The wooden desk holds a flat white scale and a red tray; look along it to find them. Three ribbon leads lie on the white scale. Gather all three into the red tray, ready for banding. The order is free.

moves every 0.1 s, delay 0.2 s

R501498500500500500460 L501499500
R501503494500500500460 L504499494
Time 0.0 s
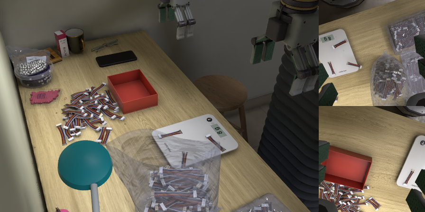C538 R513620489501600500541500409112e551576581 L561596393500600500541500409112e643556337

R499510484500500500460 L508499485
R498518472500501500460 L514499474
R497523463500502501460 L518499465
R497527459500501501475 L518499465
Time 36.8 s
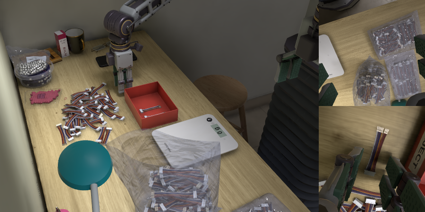C538 R469677497500600500537500407036e541595564 L570596375500600500541500409112e658561330

R502502499500498500500
R502504499
R502504499500498500500
R501503500
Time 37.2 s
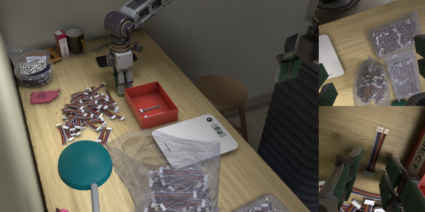C538 R469678497500600500539500408036e541595564 L570596375500600500541500409112e658561330

R501503500
R501503500
R501503500
R501503501
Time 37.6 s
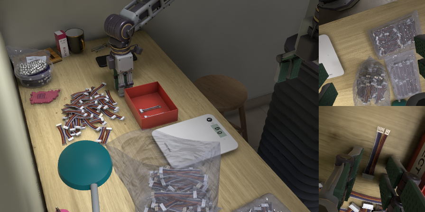C538 R469681497501600500540499409036e541596563 L570596375500600500541500409112e658561330

R501504501
R501498500
hold
hold
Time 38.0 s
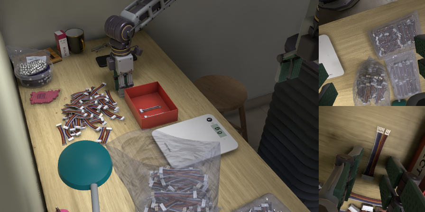C538 R469681497500600500540500409036e541596562 L570596375500600500541500409112e658561330

hold
hold
hold
R501500501
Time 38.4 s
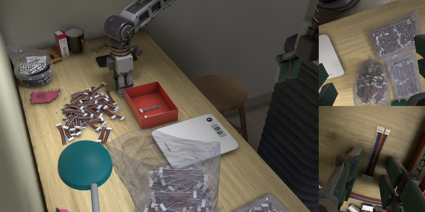C538 R469681497501600500540500409036e541596563 L570596375500600500541500409112e658561330

R501501501500500501471
hold
hold
hold
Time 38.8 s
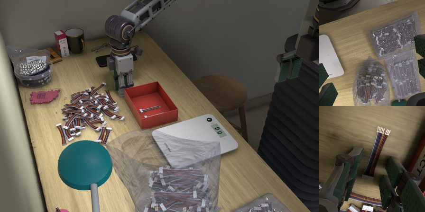C538 R469681497500600500540500409036e541596563 L570596375500600500541500409112e658561330

hold
R502501500500500500500
R502501500
hold
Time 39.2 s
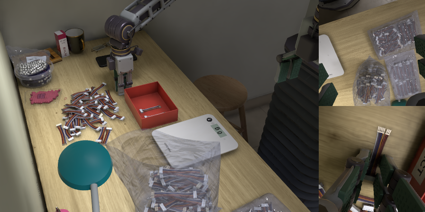C538 R469681497500600500540500408017e541596563 L570596375500600500541500409112e658561330

hold
hold
R502490500
R502479500
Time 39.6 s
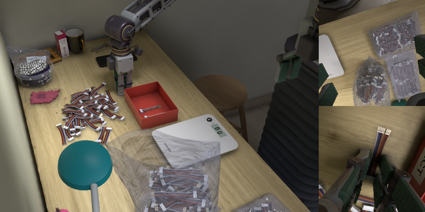C538 R469681497500600500540500408017e541596563 L570596375500600500541500409112e658561330

R501466500
R502461498
R508464492500501500500
R515473484
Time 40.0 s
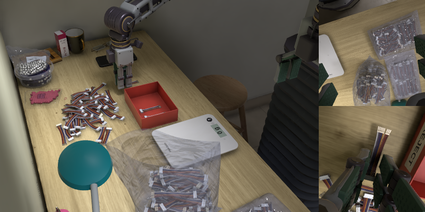C538 R469670497500600500540500409017e542593565 L570596375500600500541500409112e658561330

R522485476
R526493471
R527498470
R526500471
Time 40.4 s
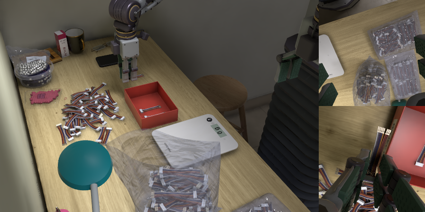C538 R477663487499600500540500408017e541590565 L570596375500600500541500409112e658561330

R521505478
R514509486e497501491
R507507494
hold
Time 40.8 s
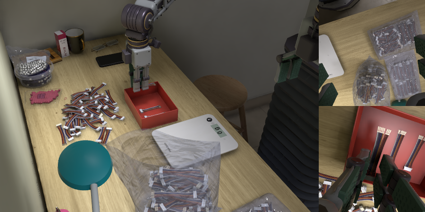C538 R485665478500600500539500408017e540591562 L570596375500600500541500409112e658561330

hold
hold
hold
R501509500
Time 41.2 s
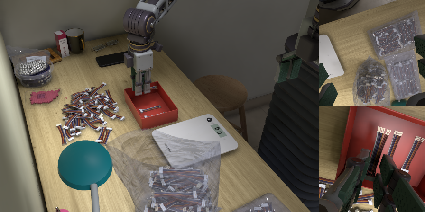C538 R486666477500600500540500408017e540591561 L570596375500600500541500409112e658560330

R501520500
R501526501
R501522500
R501517500
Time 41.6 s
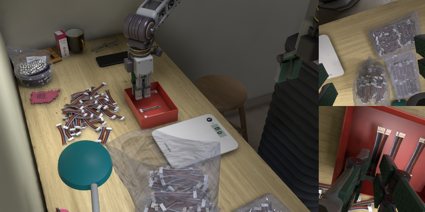C538 R486673477500600500540500408017e540594560 L570596375500600500541500409112e658560330

R501511501
R501506501
R501502500500501500510
R501499500500501500509
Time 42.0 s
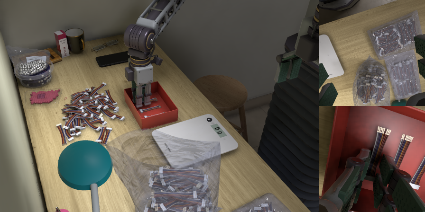C538 R486679477500600500539500408017e540596559 L570596375500600500541500409112e658560330

R501498500500500500500
hold
hold
hold
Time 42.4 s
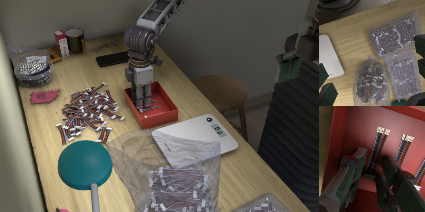C538 R486679477500600500539500408026e540596559 L570596375500600500541500409112e658560330

R501497500
R501488501
R501476501500500500504
R500466503
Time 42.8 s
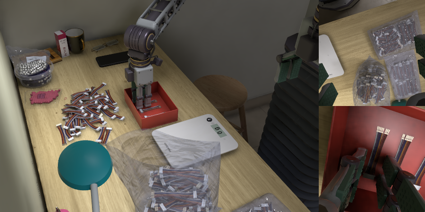C538 R486678477500600500539500408026e540595559 L569596375500600500541500409112e658560330

R500464508
R500474520
R499488531
R498501530
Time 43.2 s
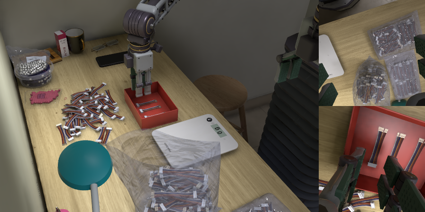C538 R486665481500600500539500408030e541591564 L570596375500600500541500409112e658560330

R498507521
R500507510
hold
hold
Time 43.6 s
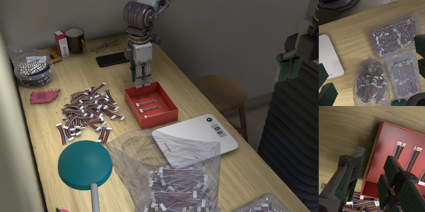C538 R485667490500600500539500408030e544592570 L570596375500600500541500409112e658560330

hold
R501506500
R501513500500500500494
R501516500
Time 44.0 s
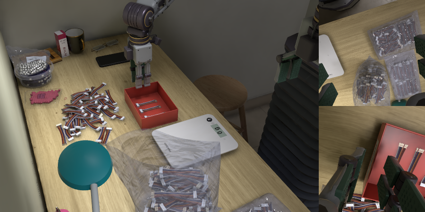C538 R485668490500600500539500408030e544592570 L570596375500600500541500409112e658560330

R501512499500500501490
R502508500
R501504500
hold
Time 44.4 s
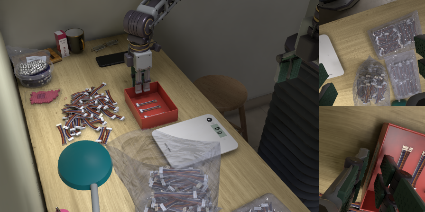C538 R485674490500600500539500408020e544594569 L569596375500600500541500409112e658560330

R501499500
R501499500500500500480
hold
hold
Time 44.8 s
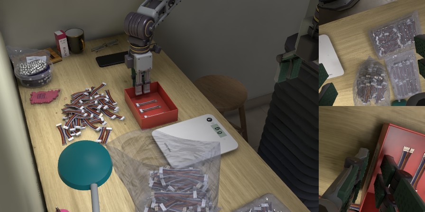C538 R485675490500600500539500408012e544594569 L570596375500600500541500409112e658560330

hold
R501497501
R501492502e498494498
R499486503e500493501
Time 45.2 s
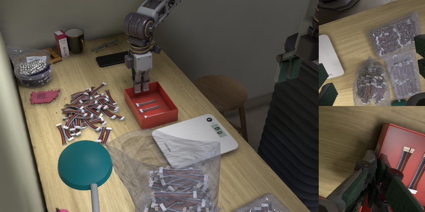C538 R485675490500600500539500408002e544594569 L570596375500600500541500409112e658560330

R494484509
R489486516
R485492523
R482496525
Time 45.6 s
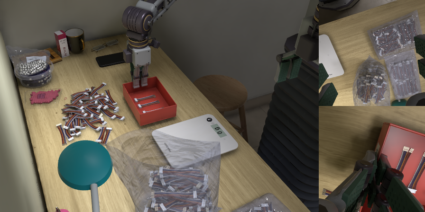C538 R482670494500600500539500408002e545592571 L570596375500600500541500409112e658561330

R482498525
R483499525
R484501524
R486504521
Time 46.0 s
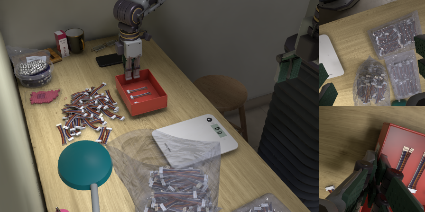C538 R474669505500600500539500408002e546592574 L569596375500600500541500409112e658561330

R491507513
R496509506
R500505502
hold
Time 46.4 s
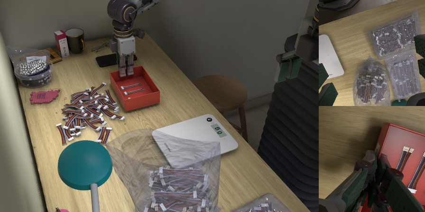C538 R470673511500600500539500408002e546593574 L569596375500600500541500409112e658561330

hold
hold
R501500500
R501502499
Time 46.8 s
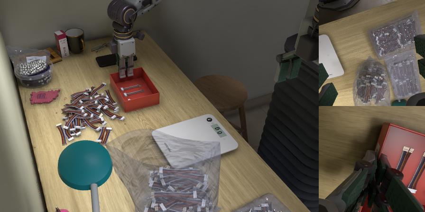C538 R470674511500600500539500408002e546593574 L570596375500600500541500409112e658561330

R501502499
R501501500500500500522
hold
hold
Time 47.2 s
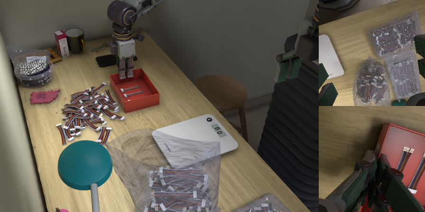C538 R470675511500600500539500408006e546594574 L569596375500600500541500409112e658561330

hold
hold
hold
R501488500
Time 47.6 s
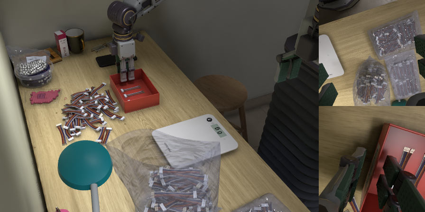C538 R470675511500600500539500408028e546594574 L570596375500600500541500409112e658561330

R502477500
R502465500
R502458500500500500540
R500453500500500500540e499485500
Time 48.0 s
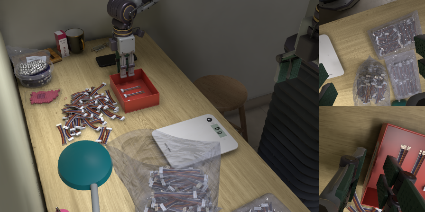C538 R470667511500600500539500408028e547592575 L569596375500600500541500409112e658561330

R501453499500500500540e499485498
R501454500500500500540e499486498
R501457500500500499540
R501466500500500499540
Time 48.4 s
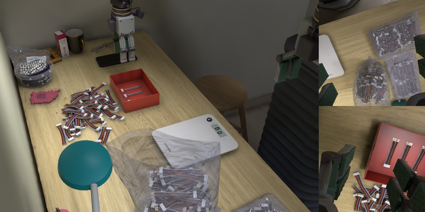C538 R470648511499600500539500408068e548585577 L569596375500600500541500409112e658561330

R501475500500500500540
R501486500500500500537
hold
hold
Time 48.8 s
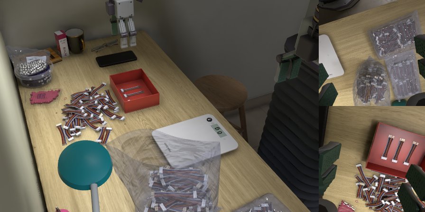C538 R470637511500600500539500408109e548583576 L570596375500600500541500409112e658561330

hold
hold
hold
hold
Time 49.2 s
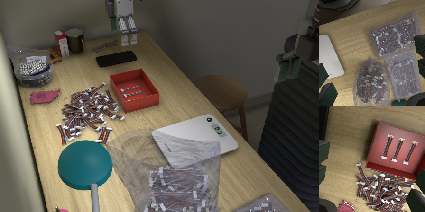C538 R470638511500600500539500408112e547583576 L569596375500600500541500409112e658561330

hold
hold
hold
hold
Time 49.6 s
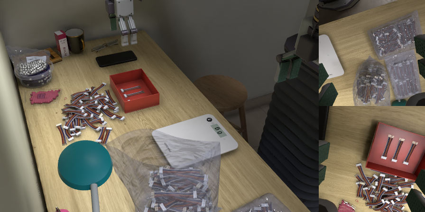C538 R470638511500600500539500408112e547583576 L570596375500600500541500409112e658561330

hold
hold
hold
hold
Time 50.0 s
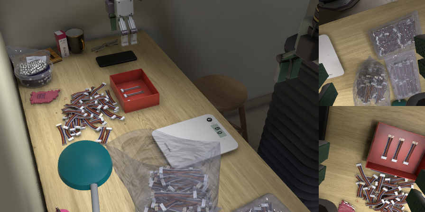C538 R470638511500600500539500408112e547583576 L570596375500600500541500409112e658561330

hold
hold
hold
hold
